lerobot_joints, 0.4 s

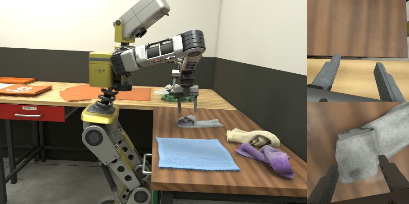R joints 111 25 -117 120 92 -68 11, 362 -75 875, 10 -3 -99, 98 -18 11, 66. L joints 85 79 -85 108 116 -82 -75, 368 291 919, -10 -46 -88, -98 22 0, 55. Torso joints 354. Base. Camera 135 -1266 1184, 5 97 -22, 100 -4 5
{"right_j1.pos": 110.7, "right_j2.pos": 25.1, "right_j3.pos": -116.7, "right_j4.pos": 119.6, "right_j5.pos": 92.0, "right_j6.pos": -67.5, "right_j7.pos": 11.3, "right_grip.pos": 60, "left_j1.pos": 84.8, "left_j2.pos": 78.6, "left_j3.pos": -84.9, "left_j4.pos": 108.0, "left_j5.pos": 115.9, "left_j6.pos": -82.4, "left_j7.pos": -75.3, "left_grip.pos": 50, "t1.pos": 353.8, "forward.pos": 0.0, "left.pos": 0.0, "turn_left.pos": 0.0}

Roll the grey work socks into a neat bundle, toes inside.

{"right_j1.pos": 109.3, "right_j2.pos": 20.2, "right_j3.pos": -120.1, "right_j4.pos": 124.8, "right_j5.pos": 80.2, "right_j6.pos": -67.4, "right_j7.pos": 32.3, "right_grip.pos": 64, "left_j1.pos": 84.8, "left_j2.pos": 78.6, "left_j3.pos": -84.9, "left_j4.pos": 108.0, "left_j5.pos": 115.9, "left_j6.pos": -82.4, "left_j7.pos": -75.3, "left_grip.pos": 50, "t1.pos": 353.8, "forward.pos": -0.1, "left.pos": 0.0, "turn_left.pos": 0.0}
